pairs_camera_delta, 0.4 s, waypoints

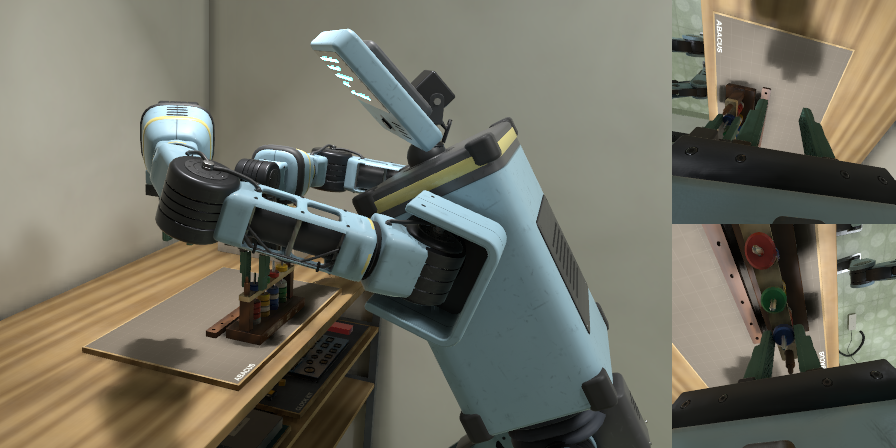R -160 114 1271, -6 97 25, 94 14 -32, 25. L -286 21 1179, -6 96 26, -94 -14 32, 40. Base. Camera 573, 5 -96 -26

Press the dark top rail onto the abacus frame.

R: position x=+0 y=-3 z=+0 rotation rx=+0.6 ry=-0.1 rz=-0.3 grip=+24 | L: position x=+0 y=+0 z=+0 rotation rx=+0.7 ry=-0.1 rz=-0.2 | base forward=+0 left=+0 turn_left=+0.0
